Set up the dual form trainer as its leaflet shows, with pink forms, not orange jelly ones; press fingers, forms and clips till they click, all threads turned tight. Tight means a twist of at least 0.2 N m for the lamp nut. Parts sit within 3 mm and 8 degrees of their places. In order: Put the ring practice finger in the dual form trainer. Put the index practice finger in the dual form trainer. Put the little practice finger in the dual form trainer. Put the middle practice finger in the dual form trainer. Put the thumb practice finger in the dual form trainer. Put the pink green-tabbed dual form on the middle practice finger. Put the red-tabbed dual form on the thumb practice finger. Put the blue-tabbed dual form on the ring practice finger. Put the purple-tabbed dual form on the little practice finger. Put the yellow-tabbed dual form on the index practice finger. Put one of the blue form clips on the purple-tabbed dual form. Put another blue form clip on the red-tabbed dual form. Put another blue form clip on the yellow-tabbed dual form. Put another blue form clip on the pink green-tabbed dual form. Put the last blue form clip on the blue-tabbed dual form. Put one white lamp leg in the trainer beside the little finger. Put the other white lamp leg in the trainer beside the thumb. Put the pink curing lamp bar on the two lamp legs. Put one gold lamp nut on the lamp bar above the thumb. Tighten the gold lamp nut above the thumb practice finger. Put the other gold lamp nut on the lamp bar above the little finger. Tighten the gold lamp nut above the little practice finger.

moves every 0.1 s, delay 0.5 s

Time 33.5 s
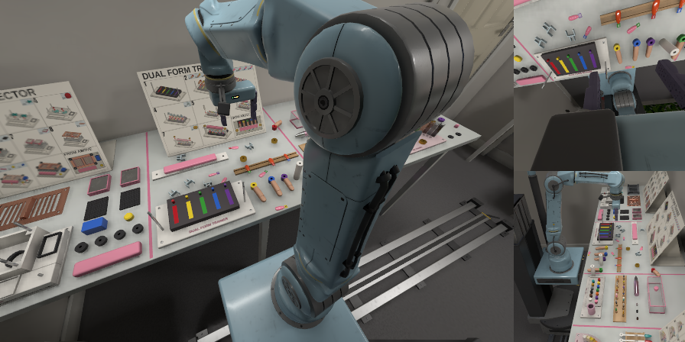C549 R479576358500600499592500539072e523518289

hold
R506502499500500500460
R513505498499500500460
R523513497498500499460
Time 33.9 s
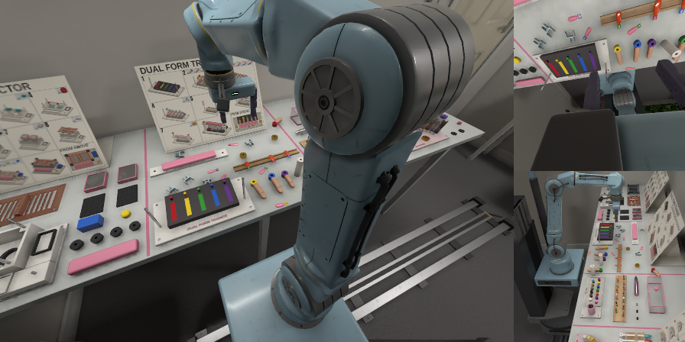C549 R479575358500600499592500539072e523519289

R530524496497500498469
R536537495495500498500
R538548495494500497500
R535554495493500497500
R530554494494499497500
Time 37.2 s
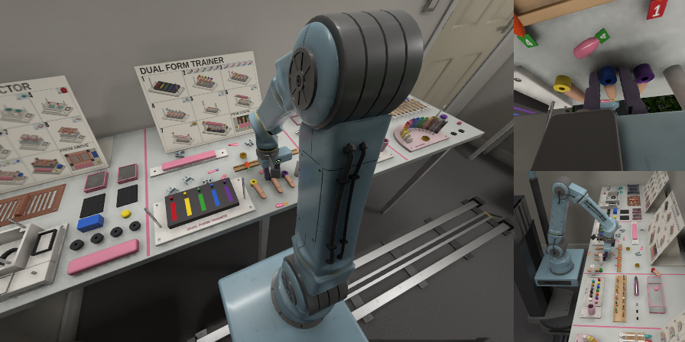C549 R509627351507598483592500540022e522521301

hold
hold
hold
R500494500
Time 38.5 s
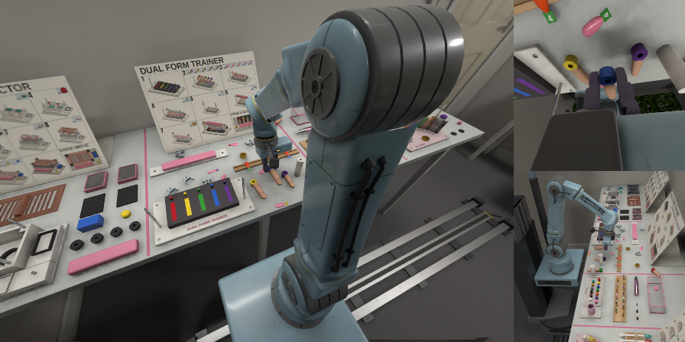C549 R507613351507598484592500539021e524520294

R445510483
R454523486499501501500
R468533491
R482536494
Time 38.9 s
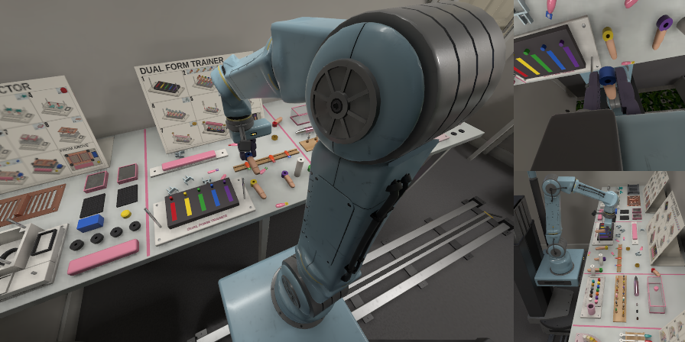C549 R488596345508598484592499539021e525518286

R492530497
R497519499
R500509500
hold
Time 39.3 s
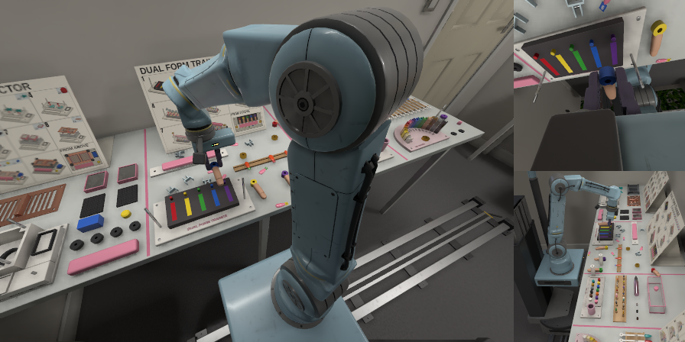C549 R466601338508598483592499538021e518520292

hold
hold
hold
hold
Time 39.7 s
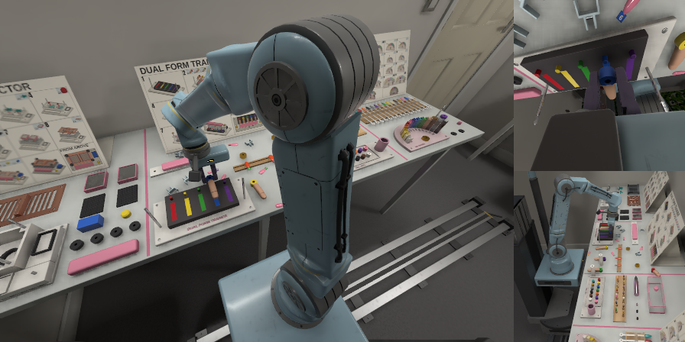C549 R462612336507598483592500538021e513522297

hold
R500503500
R500506500
R500507500500500499500
R500507500
R500506500
R500505500
R500504500
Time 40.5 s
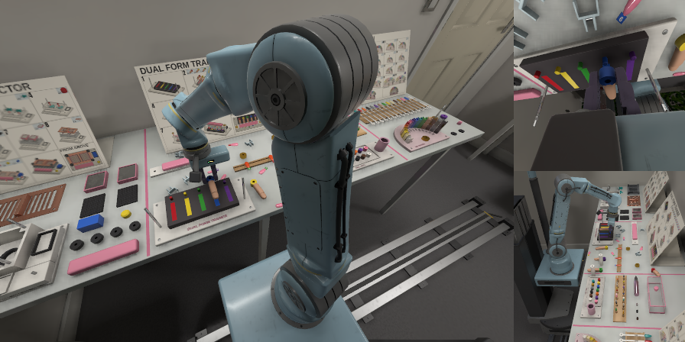C549 R462613337507598483592500538021e512522297

R500504500
hold
hold
hold
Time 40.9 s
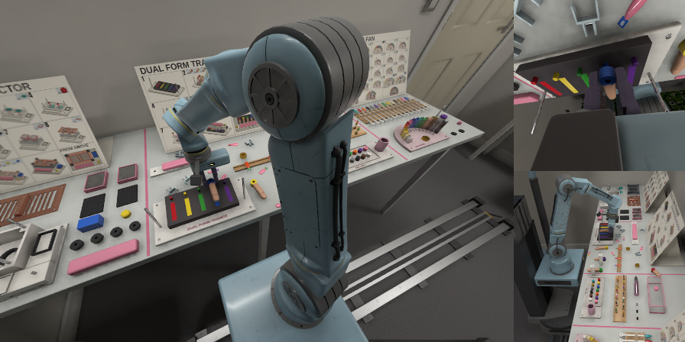C549 R463616337508598483592499538021e511522298

R500503500
R500505500
R500508500
R500509500500500501500
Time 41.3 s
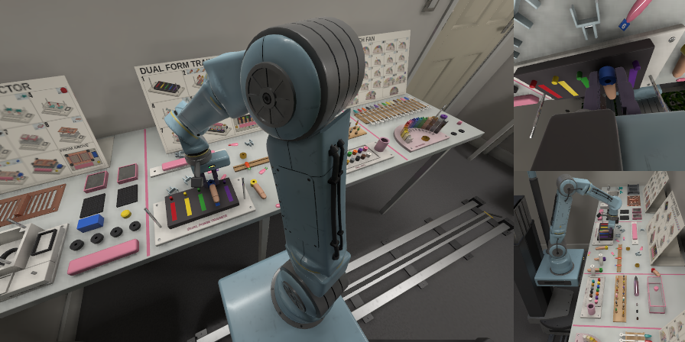C549 R462617337508598483592499538021e511523299

R500511499
R500513499500500501500
R501513499
R501512499499500501500
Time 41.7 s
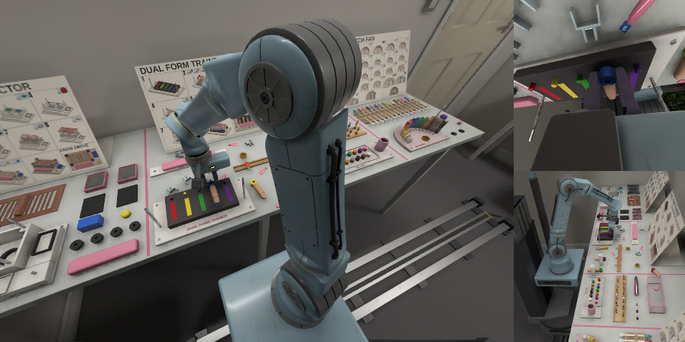C549 R462618337508598483592499538021e510523299

hold
hold
R501506500499500500500
R501502500
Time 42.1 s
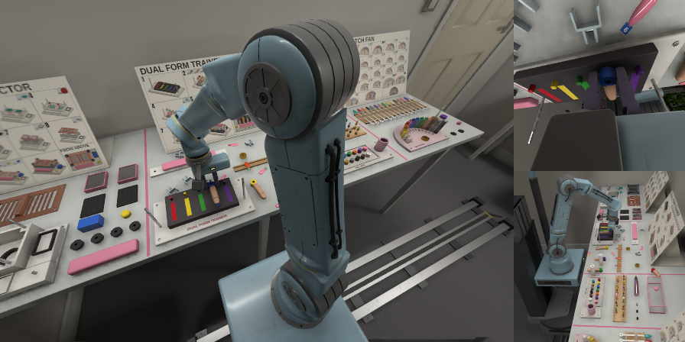C549 R462620337507599484593500538021e510523300

R501500500499500499500
R501498500
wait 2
R501498500499500499510
R501498500499500499506
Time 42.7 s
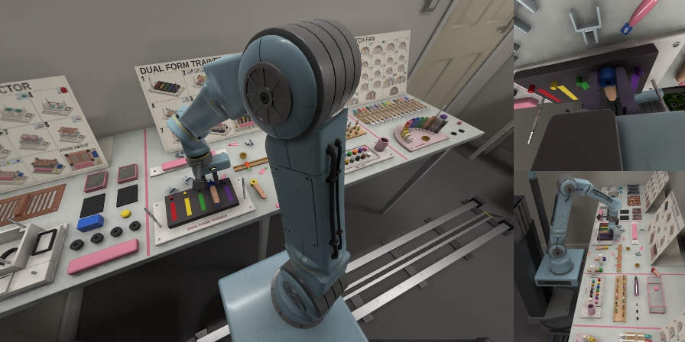C549 R462620337507598484593500538021e510523300

R501498501
hold
R501498501
R500494501
R500489501501500500508
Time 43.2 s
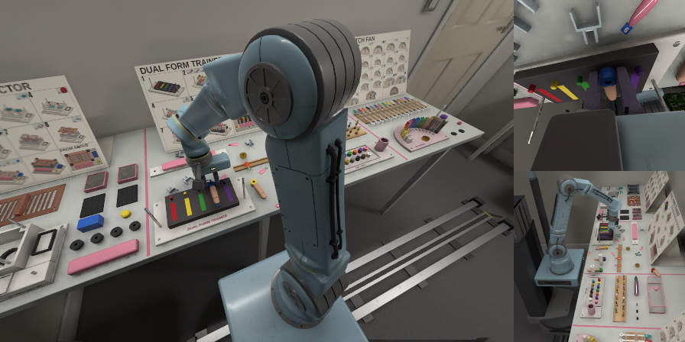C549 R462619336507598484593500538027e510523300

R502483502
R508480503501498500500
R524483506503496501500
R537491508505495502500
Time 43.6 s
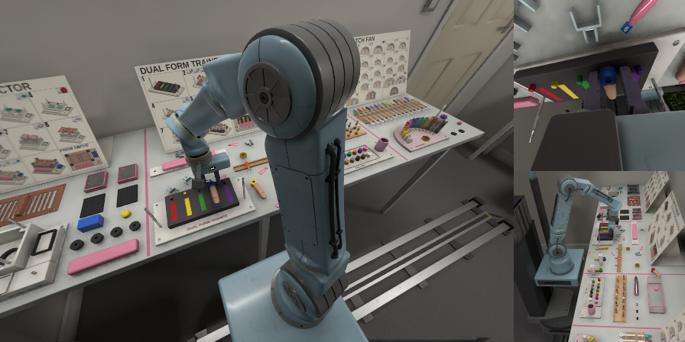C549 R462619336507598483593500538027e510523300

R548499511507493503500
R552506511507492504500
R546510509506493503500
R535513507505495502500
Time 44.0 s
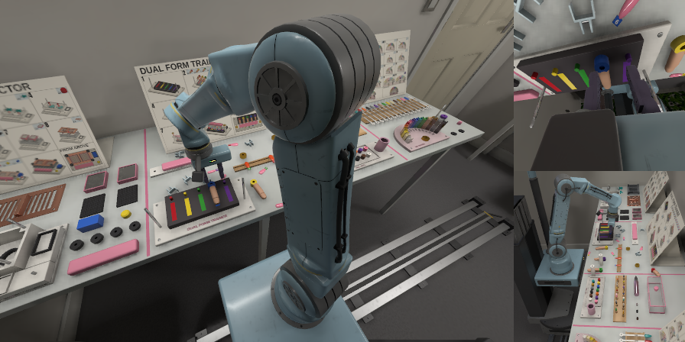C549 R465612338507599485592499540035e513522297

R521513504503497501500
R511511502502499501500
R503506501
hold
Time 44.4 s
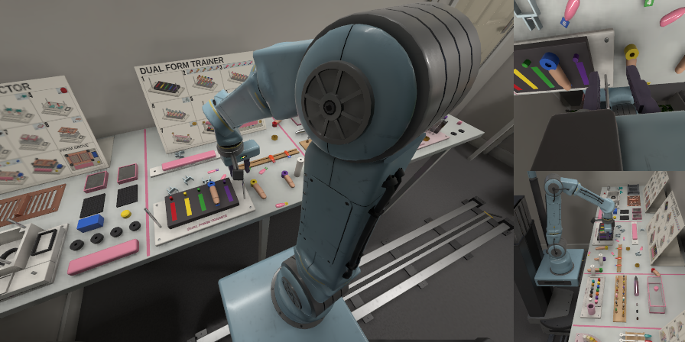C549 R486612342503600495587500549035e523519287

hold
R500500500
hold
hold
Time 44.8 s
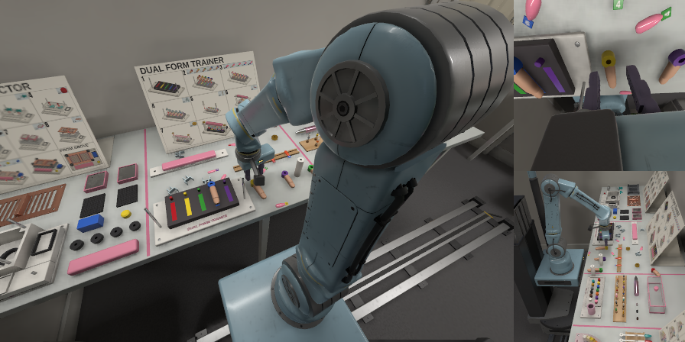C549 R494617344501600499585500552035e526518285

hold
R500505500
R500511501
R500517501
R501520501
R501517501
R501510500500499500500
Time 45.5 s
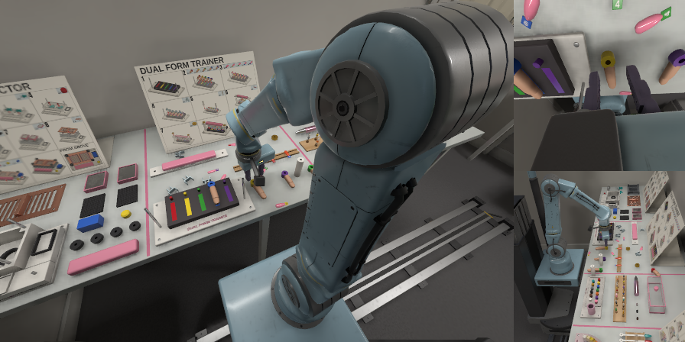C549 R494617344501600499585500552035e526518285

R501504500
hold
R500500500
R500500500500500500479
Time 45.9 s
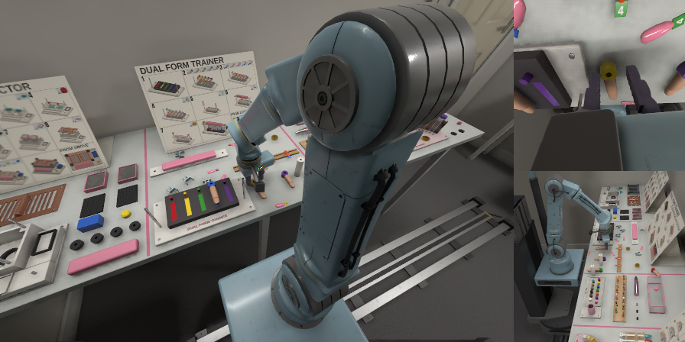C549 R494625344501600499585500552035e523519290

hold
hold
hold
hold
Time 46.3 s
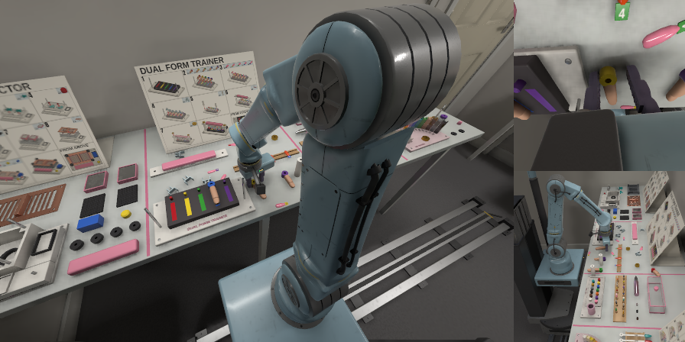C549 R494627344501600499585500553035e523519292

hold
hold
R500500500500500500490
hold
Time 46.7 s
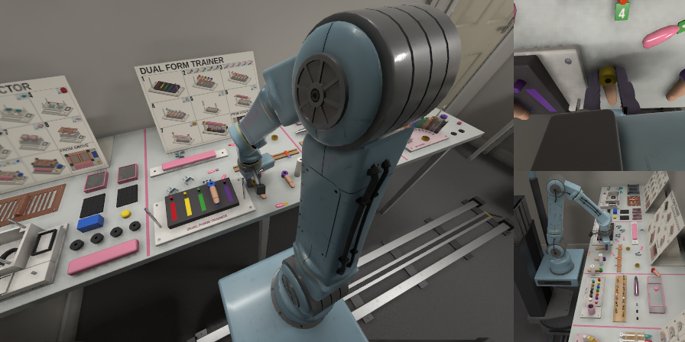C549 R494627344501600499585500553021e523519292

hold
hold
hold
R500494500
R500486500
